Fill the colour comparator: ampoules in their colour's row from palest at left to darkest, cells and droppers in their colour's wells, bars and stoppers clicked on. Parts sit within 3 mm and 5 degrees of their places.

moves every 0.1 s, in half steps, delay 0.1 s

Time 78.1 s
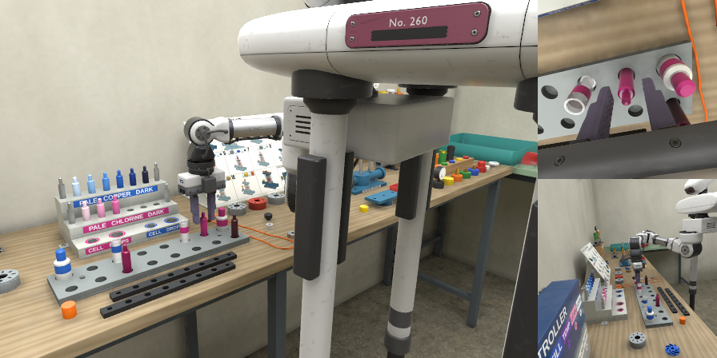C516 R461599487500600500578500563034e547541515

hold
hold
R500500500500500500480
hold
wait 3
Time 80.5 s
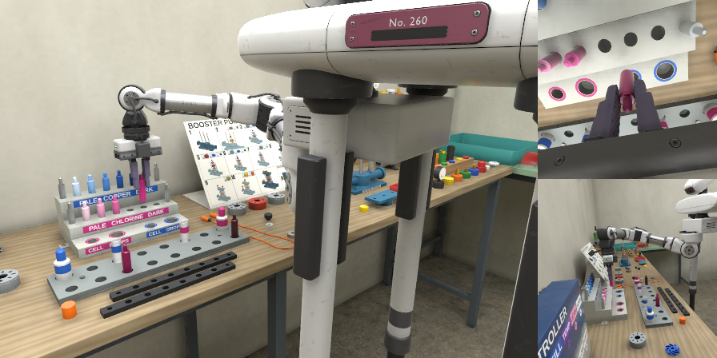C516 R413579503501600499578500563017e500533512

R470530513
R489518506
R499508501
hold
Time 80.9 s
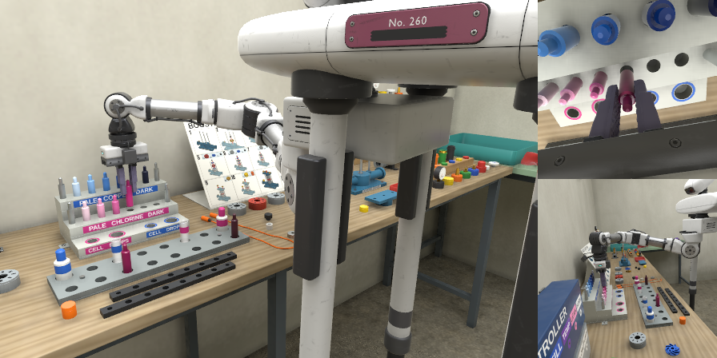C516 R408584505501600500578500563017e497536512

hold
hold
R499508499501500499500
R499516499
R499524499
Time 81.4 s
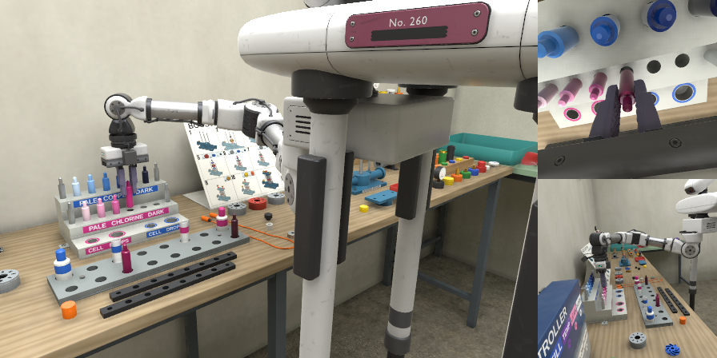C516 R408585505501600500578499563017e497536512

R500526500
R501530501
R500530500
R500522500
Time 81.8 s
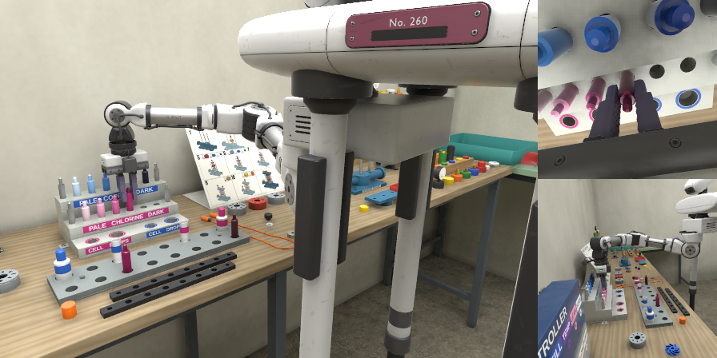C516 R408591505501600500578499563017e497539513

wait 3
R500500500500500500510
R500500500500500500509
hold
hold
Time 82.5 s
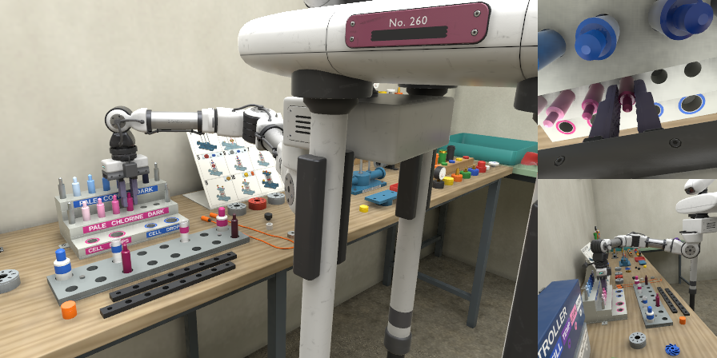C516 R408593505501600500578499563017e497539513

hold
hold
R500484500
R500456500
